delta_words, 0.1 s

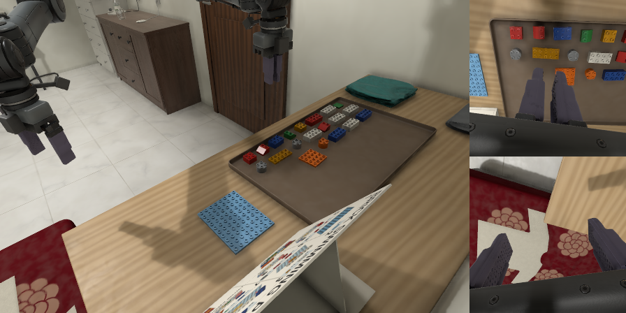R -441 337 493, 0 100 0, 91 1 -41, 94. L 83 299 738, -1 100 1, 85 1 52, 14. Base. Camera 560, -5 61 79, 100 7 0

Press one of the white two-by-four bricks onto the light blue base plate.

R right 0 L right 56 up 1 away 10 ccw 5 B500500500
